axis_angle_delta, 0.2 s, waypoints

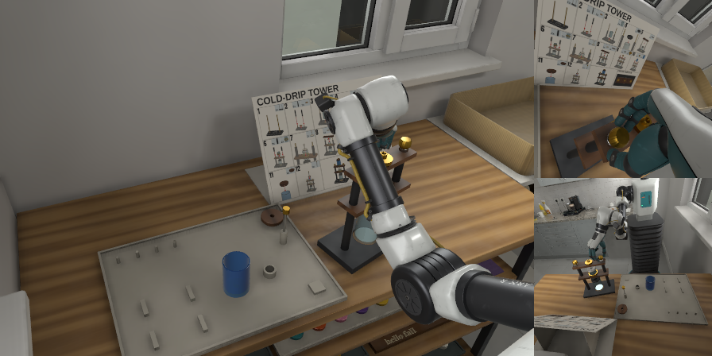R 568 -349 276, -1 0 -100, 68 -73 -1, 31, tips 16 23 125, 24 70 125, 6 69 125, -10 41 57, -22 41 52. Base. Camera 11 274 825, 66 -45 -60, -54 -84 4

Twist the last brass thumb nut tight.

position: 0.1 -0.1 0.0; rotation: 0.01 0.00 1.00 29.9; gripper: 3.4; thumb: 0.0 -0.2 0.0; index: 0.0 0.2 0.0; middle: 0.0 0.2 0.0; ring: 0.0 -0.1 0.5; little: 0.1 -0.2 0.5
base: 0.0 0.0 0.0
